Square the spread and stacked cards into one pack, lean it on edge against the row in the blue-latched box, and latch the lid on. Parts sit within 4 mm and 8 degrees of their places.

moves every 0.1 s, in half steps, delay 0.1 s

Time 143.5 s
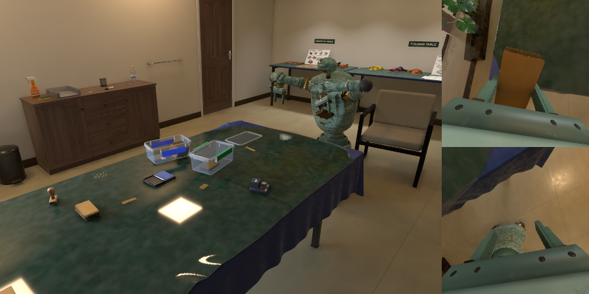C522 R620656882500600500445500584080e619614954 L680652767499572431445557561064e742600768

hold
B500499501
B501497502
B501495503
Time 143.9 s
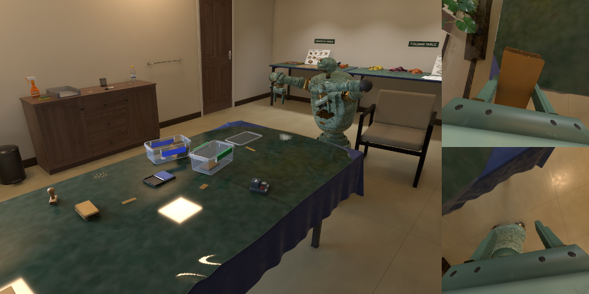C522 R619656882500600500445500584080e618614954 L681652767499572431445557561064e742600768

B501494503
B502493504
B502492505
B502490506
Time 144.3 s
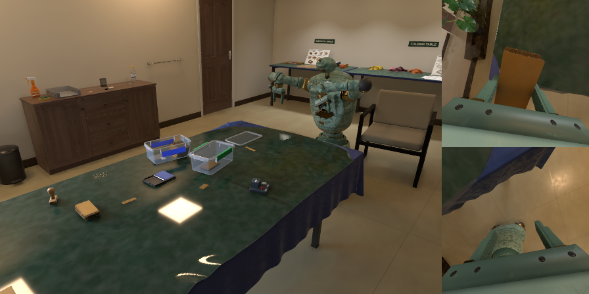C522 R618656883500600500444500583080e616614954 L680652769500572431444557560064e741600770

B503490506
B503490506
B503490506
B503490506
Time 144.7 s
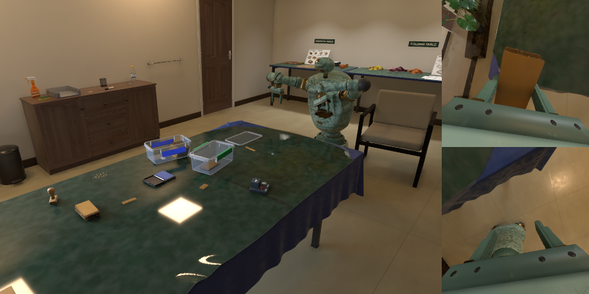C522 R615656884500600500443500582080e613614955 L679652770501572431443557559064e741600773

B502490506
B502490506
B502491506
B502492505
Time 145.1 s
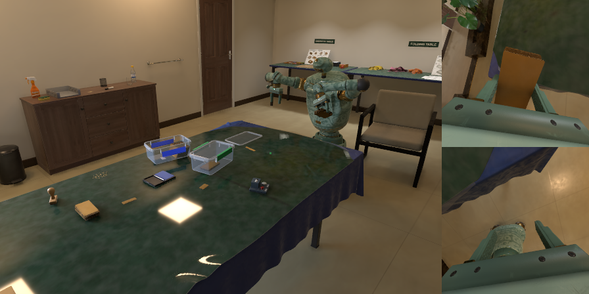C522 R613656884500600500441500581080e609614956 L679652773502572431442557558064e740600776

B502493504
B502495503
B501497502
B500498501
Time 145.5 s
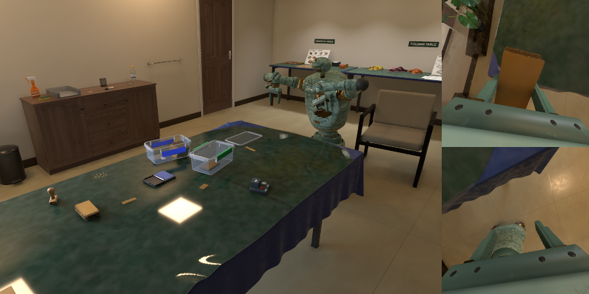C522 R611656885500600500440500580080e606614956 L679652774503572431442558557064e740600778

hold
B500499501
B501498502
B501496502
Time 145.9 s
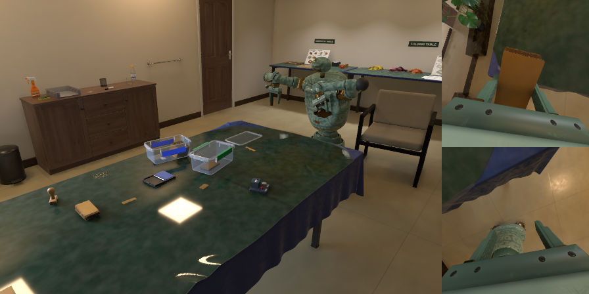C522 R611656885500600500440500580080e606614956 L679652774503572431441557557064e740600778

B501495503
B502494504
B502492504
B502491505
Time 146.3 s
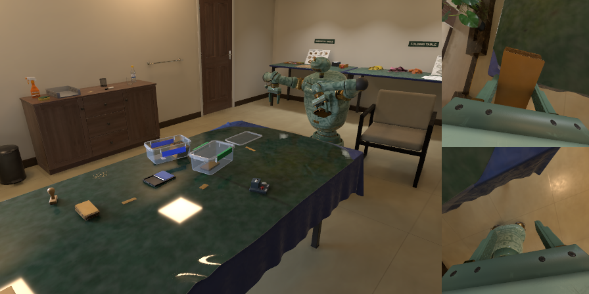C522 R609656885500600500439500580080e604614956 L678652775504572431441557557064e739600780

B502491506
B503491506
B503490506
B503489506
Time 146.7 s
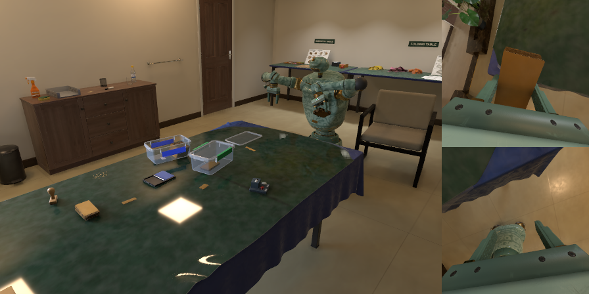C522 R607656886500600500438500579080e600614957 L678652776505572431440557556064e739600782

B503490506
B503490506
B502490506
B502491506
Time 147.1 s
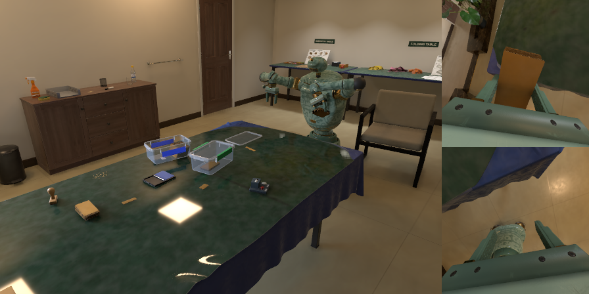C522 R604656886500600500436500577080e595614957 L677652778506572431439557554064e738600786

B502492505
B502493504
B501495503
B501496502
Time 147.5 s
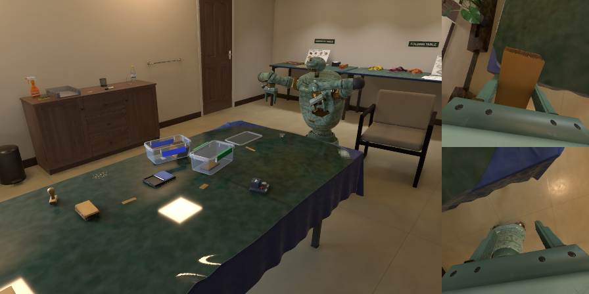C522 R602656887500600500436500577080e593614957 L676652780507572431438557554064e737600788

hold
B500499501
B500499501
B501498501
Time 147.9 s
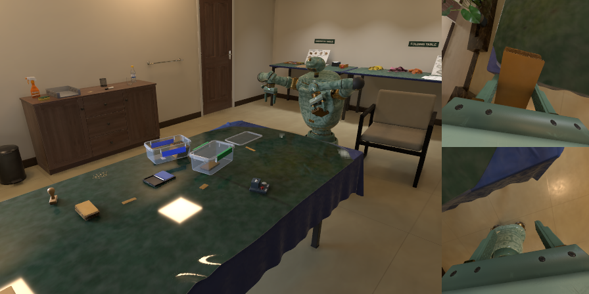C522 R602656887500600500435500576080e592614957 L676652780508572431438557553064e737600788

B501497502
B501495503
B502494504
B502493504
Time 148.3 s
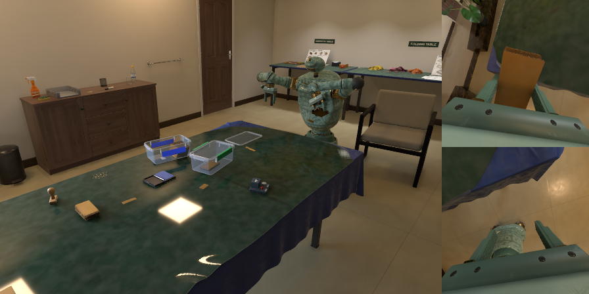C522 R601656887500600500435500576080e591614957 L676652781508572431438557553064e737600789

B502492505
B502491506
B503490506
B503489506
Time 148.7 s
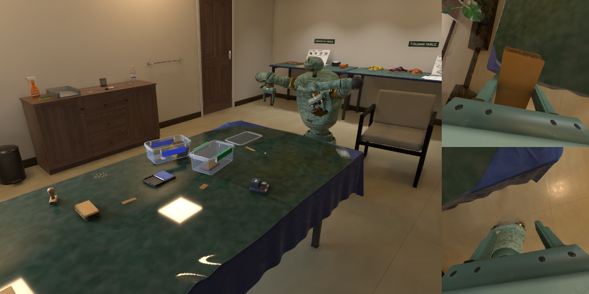C522 R599656887500600500434500575080e588614958 L676652782509572431437557552064e736600792

B503490506
B502490506
B502490506
B502490506
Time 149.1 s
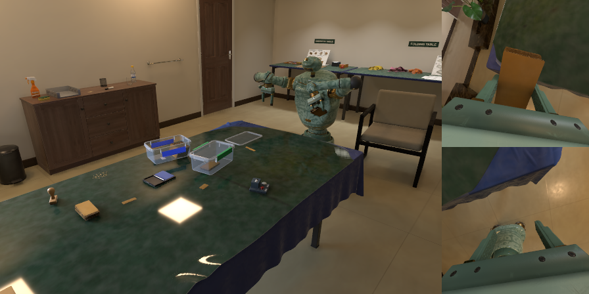C522 R596656888500600500432500574080e584614958 L675652784510572432436557551064e735600794

B502491505
B502493505
B502494504
B502495503
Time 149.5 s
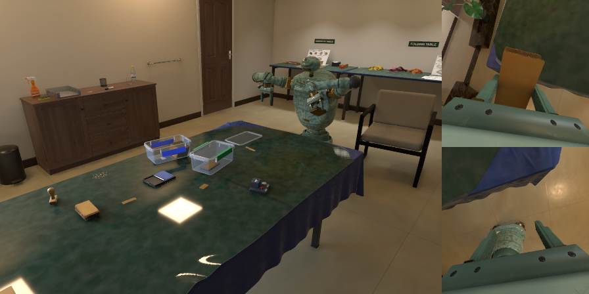C522 R594656888500600500431500573080e580614958 L674652786511572432435557550064e734600797

B501496502
hold
B500499501
B501499501
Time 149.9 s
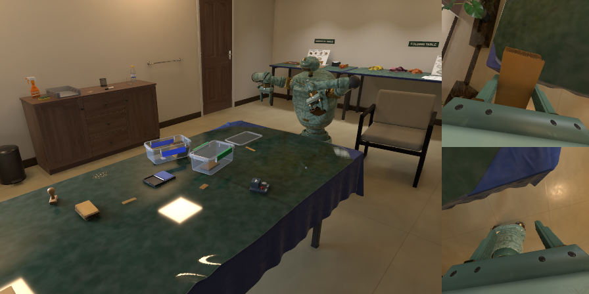C522 R593656888500600500431500572080e579614958 L674652786512572432435557550064e734600798

B501497501
B501496502
B501495503
B502494504
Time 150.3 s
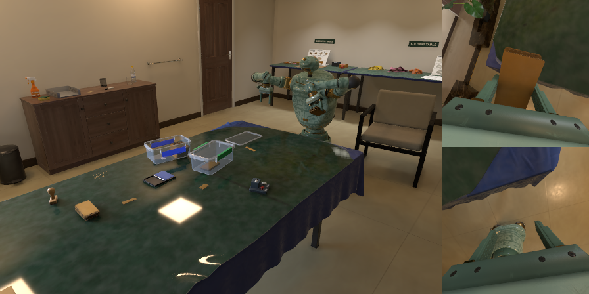C522 R592656888500600500430500572080e578614958 L673652787512572432435557549064e733600799

B502492505
B502491505
B502491506
B503490506
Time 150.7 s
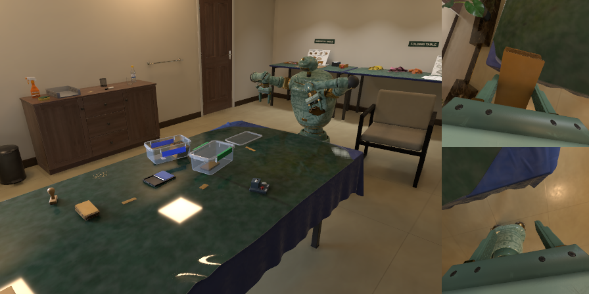C522 R590656889500600500429500571080e575614958 L673652788513572432434557548064e733600801

B503490506
B503490506
B502490506
B502490506
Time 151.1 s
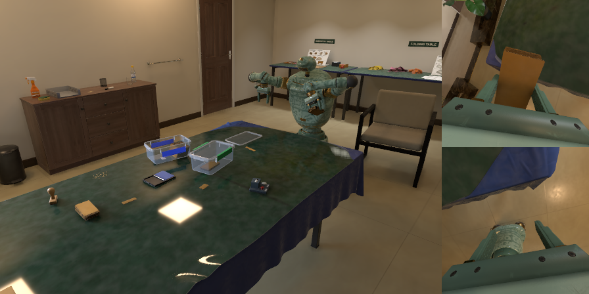C522 R587656889500600500428500570080e571614958 L672652790514572432433557547064e732600804

B502491506
B503491505
B502493504
B501494504
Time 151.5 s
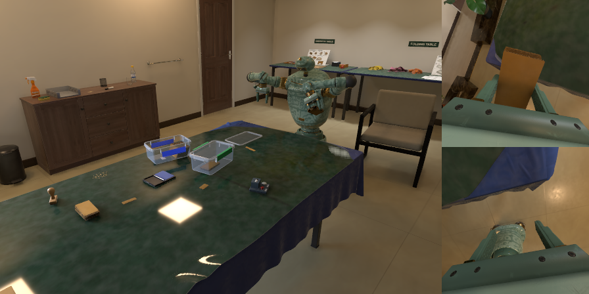C522 R585656889500600500427500568080e568614958 L671652791515572432432557546064e731600806

B501495503
B501496502
hold
hold
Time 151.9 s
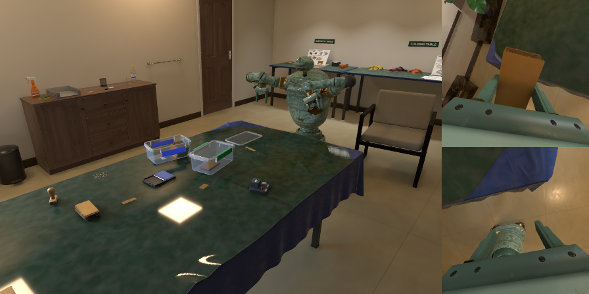C522 R584656889500600500427500568080e566614958 L671652792516572433432557546064e730600808

B501499501
B501497502
B501496503
B501494504
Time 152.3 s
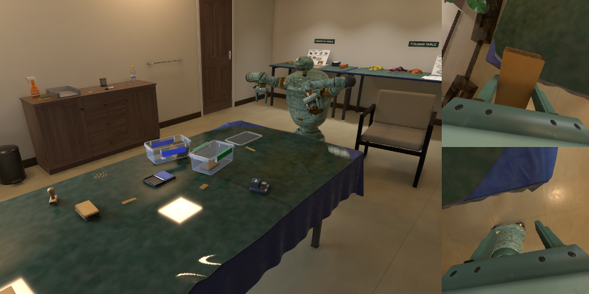C522 R583656889500600500426500568080e565614958 L671652792516572433432557545064e730600808

B502493504
B502492505
B502491505
B503490506
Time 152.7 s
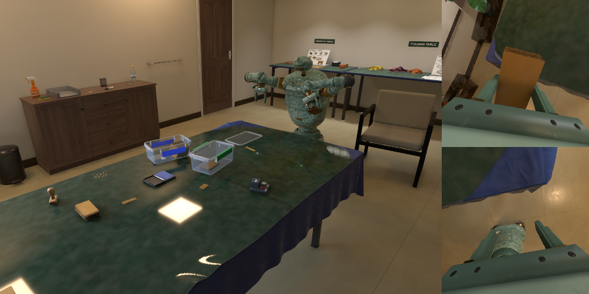C522 R581656889500600500425500567080e563614958 L670652794517572433431557544064e729600810

B503490506
B503490506
B502490506
B502490506
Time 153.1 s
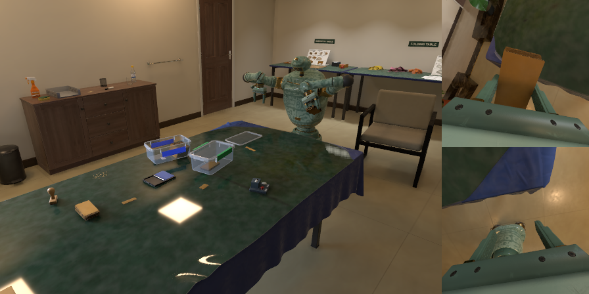C522 R578656889500600500424500565080e558614957 L669652795518572433430557543064e727600813

B503490506
B503491506
B502492505
B501493504
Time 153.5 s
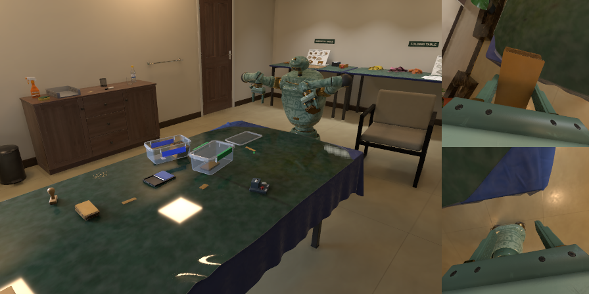C522 R576656889500600500423500564080e555614957 L668652797519572433430557542064e727600815

B501495503
B501496503
hold
B501499501
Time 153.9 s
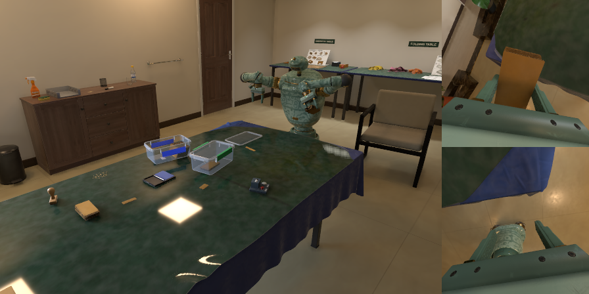C522 R575656889500600500423500563080e553614957 L668652798520572434429557541064e726600817

hold
B500499500
B500498500
B500498501
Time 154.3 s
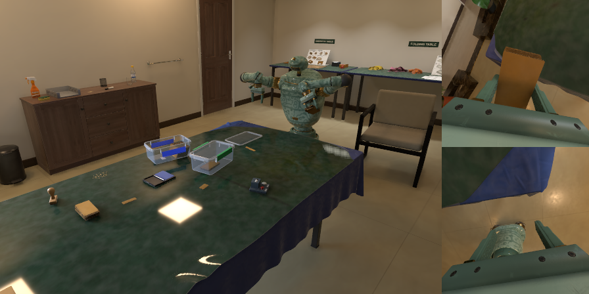C522 R575656889500600500423500563080e552614957 L668652798520572434429557541064e726600817

B501498502
B501497502
B501497502
B501496502
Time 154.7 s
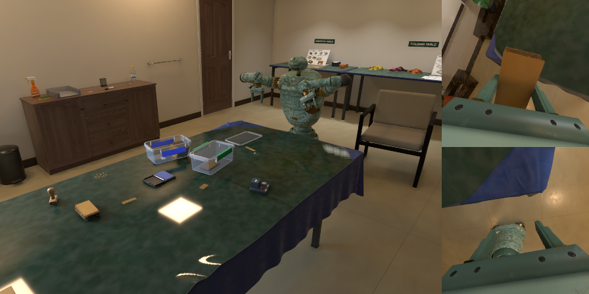C522 R574656889500600500422500563080e551614957 L667652798520572434429557541064e725600818

B501496502
B501495503
B501494504
B502494504
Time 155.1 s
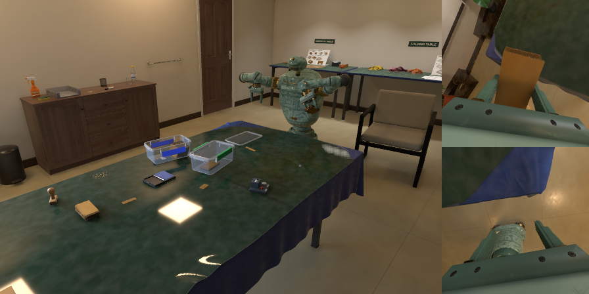C522 R573656889500600500422500562080e550614957 L667652799521572434429557540064e725600819

B502494504
B502493504
B502492504
B502492505
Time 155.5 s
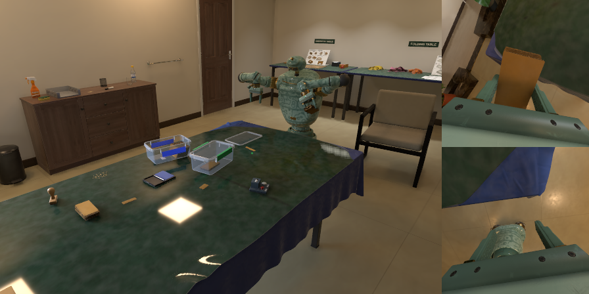C522 R571656889500600500421500561080e547614956 L666652800521572434428557539064e724600820

B502492505
B502491505
B502491506
B503490506
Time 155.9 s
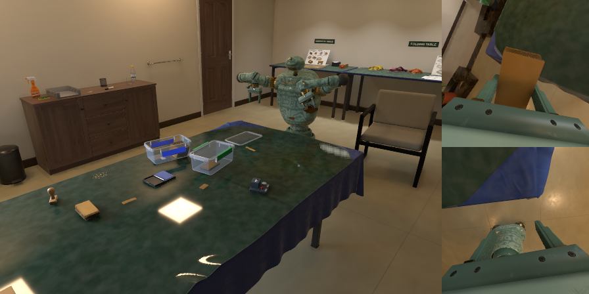C522 R569656889500600500420500560080e544614956 L665652801522572434428557538064e723600823

B503490506
B503489507
B503489507
B503489507
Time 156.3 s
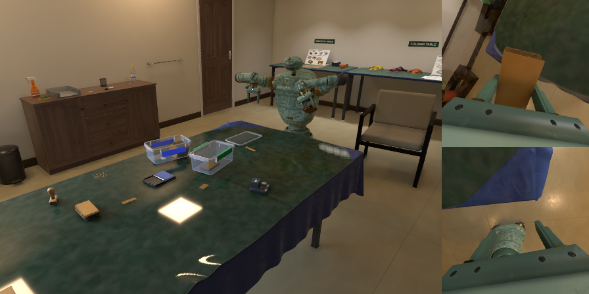C522 R566656889500600500419500559080e540614955 L664652803524572435427557537064e721600825

B503488507
B503488507
B503487508
B503487508
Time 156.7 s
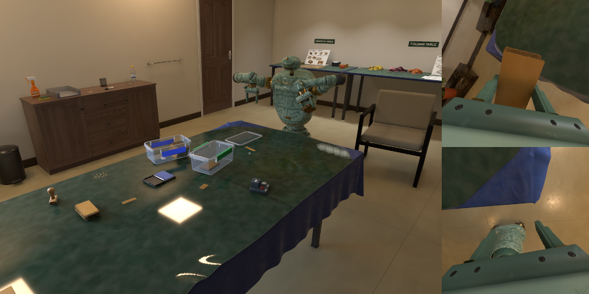C522 R563656889500600500418500557080e536614954 L663652805525572435426557535064e719600828

B504487508
B504486508
B504486509
B503486509
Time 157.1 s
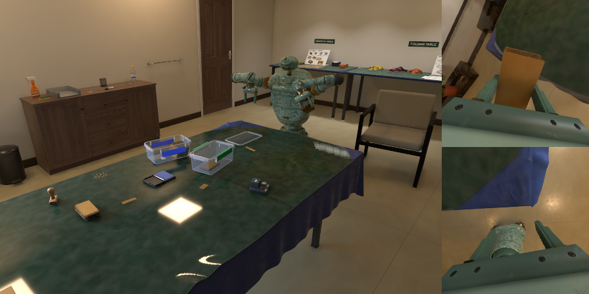C522 R559656888500600500416500555080e531614953 L661652807527572436425557534064e717600832

B504485509
B504485509
B504484509
B504484509
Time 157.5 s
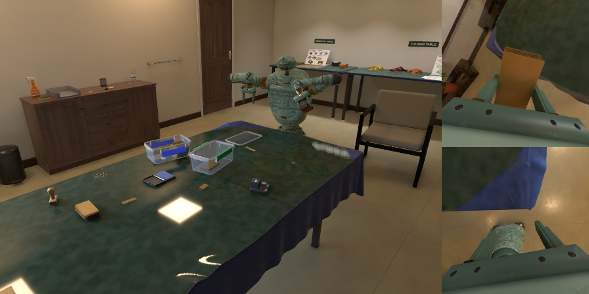C522 R555656888500600500415500553080e525614952 L659652809528572437425557532064e715600835

B504484510
B504484510
B504484510
B505484510
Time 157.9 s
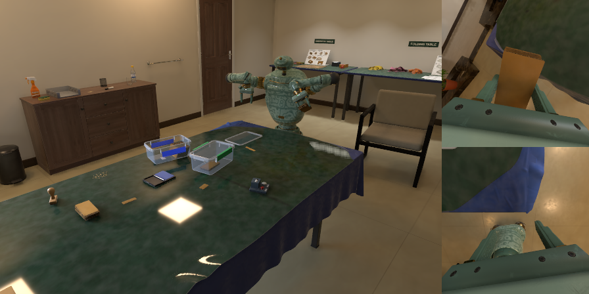C522 R551656887500600500413500550080e519614951 L657652812530572438424557529064e712600840

B505483510
B505483510
B504483510
B504483511
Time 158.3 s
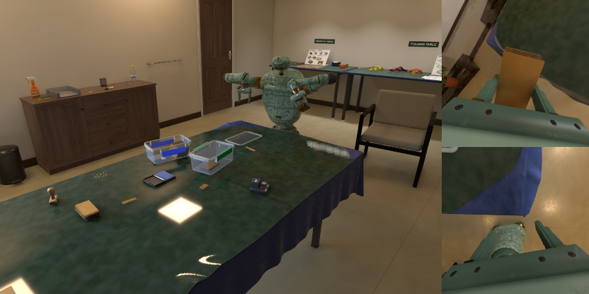C522 R547656886500600500412500548080e513614949 L655652814532572439423557527064e709600843

B504483511
B505482510
B505482510
B505482511
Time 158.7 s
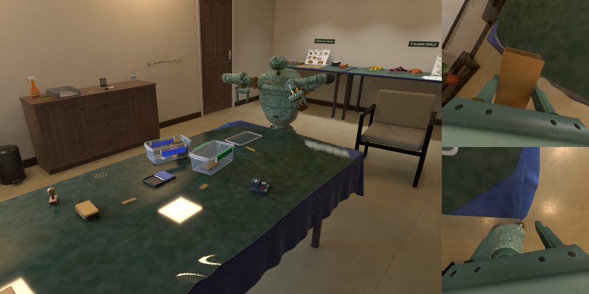C522 R542656885500600500411500545080e507614947 L653652817534572440422557525064e706600848

B505482511
B505482511
B505482511
B504482511
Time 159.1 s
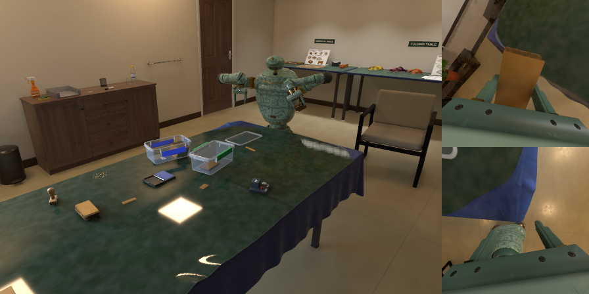C522 R537656884500600500409500541080e498614944 L650652819536572441421557522064e701600853

B504482511
B505483511
B505482511
B505482511
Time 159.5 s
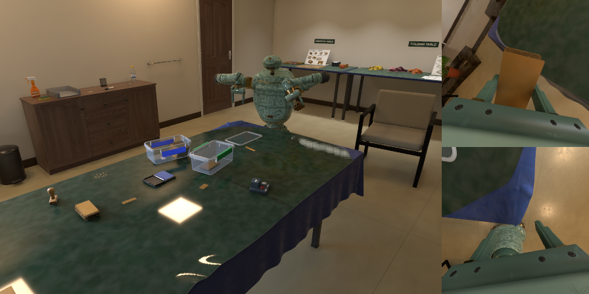C522 R533656883500600500408500539080e494614942 L648652821538572442421557520064e699600856

B505482511
B505482511
B505483510
B504483510
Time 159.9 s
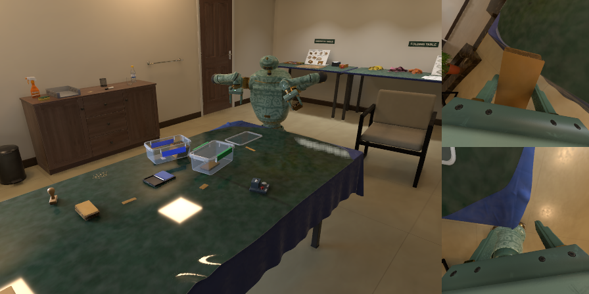C522 R529656881500600500407500536080e487614939 L645652824540572443420557517064e695600860

B504482511
B505482511
B505483510
B504483510
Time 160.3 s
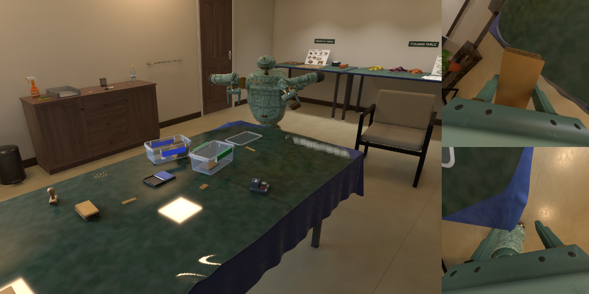C522 R524656880500600500406500533080e481614936 L643651826541572444419557515064e691600863

B504483510
B505484510
B505484510
B504484510
